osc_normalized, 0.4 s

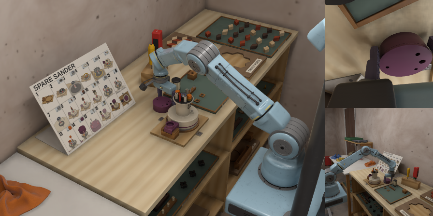R 679 -145 848, 0 0 -100, -98 20 0, 72. Base. Camera -183 1172 1948, 44 -67 -60, -84 -54 -1

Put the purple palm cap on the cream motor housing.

[0.200, 0.326, 0.001, 0.002, 0.001, 0.024, -1.00, 0.000, 0.000, 0.000]
